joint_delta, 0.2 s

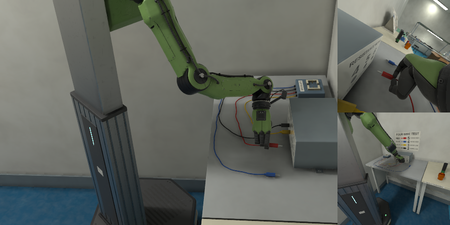R joints -4 36 72 -100 134, 253 -546 36, -7 -17 -98, -76 -63 16, 0, tips 17 36 106, 19 53 108, 7 44 66, -10 42 59. Torso joints 853. Base. Camera -705 -1388 1061, 46 69 -56, 79 -60 -9

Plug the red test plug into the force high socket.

R503505489532496501t500503499i501497498m500500500r500501500 B500500500
